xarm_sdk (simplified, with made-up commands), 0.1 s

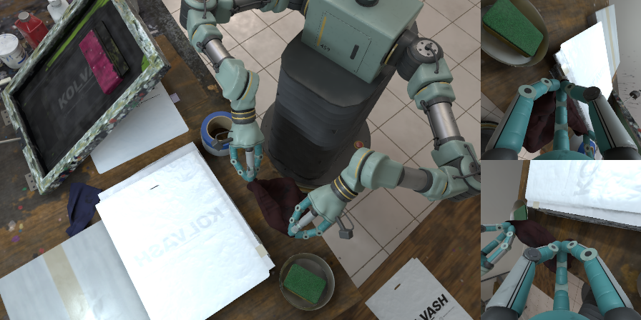R 610 57 123, 45 50 -74, -44 -60 -67, 0, tips 0 -5 148, 5 4 148, -8 6 149. L 652 235 123, 71 -21 -67, 66 -10 74, 0, tips 0 7 147, 10 -4 146, -5 -2 147. Camera 901 269 1029, -31 -26 -91, -64 77 0
right.set_servo_cartesian([610.5, 57.4, 123.4, -138.0, -2.6, -38.9])
right.set_gripper_position(0)
right.move_thumb(0.0, -5.5, 148.0)
right.move_index(5.2, 3.9, 148.2)
right.move_middle(-7.5, 6.5, 149.3)
left.set_servo_cartesian([651.9, 235.4, 123.4, 132.1, 3.7, 77.3])
left.set_gripper_position(0)
left.move_thumb(0.0, 7.2, 147.2)
left.move_index(10.2, -4.2, 146.2)
left.move_middle(-4.8, -1.9, 147.1)

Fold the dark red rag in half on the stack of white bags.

right.set_servo_cartesian([609.9, 55.2, 146.9, -136.1, -2.6, -40.3])
right.set_gripper_position(80)
right.move_thumb(0.0, 11.7, 138.4)
right.move_index(-13.4, -8.0, 134.4)
right.move_middle(14.4, -8.6, 134.0)
left.set_servo_cartesian([650.9, 236.3, 147.5, 131.1, 3.7, 77.0])
left.set_gripper_position(32)
left.move_thumb(0.0, -8.3, 138.7)
left.move_index(-7.1, 4.3, 135.6)
left.move_middle(13.2, 7.9, 134.4)
